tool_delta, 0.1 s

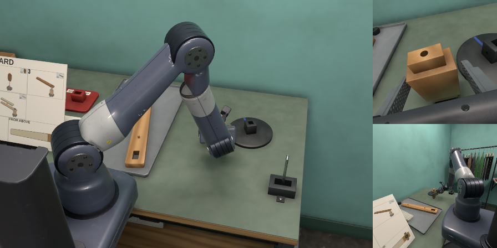R 76 933 1086, 0 49 87, 100 -1 1, 84. Base. Camera 1008, -1 64 77, 100 2 0

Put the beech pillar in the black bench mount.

R500500491500500500500 B500500500
